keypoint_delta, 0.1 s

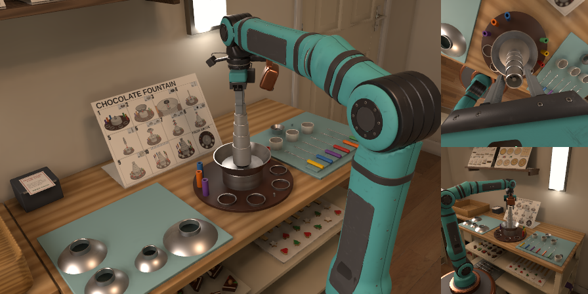R 35 458 1109, 0 100 0, 13 0 99, 44. Camera 729, -3 47 88, 100 5 0

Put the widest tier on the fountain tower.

R498467494499500499497501500
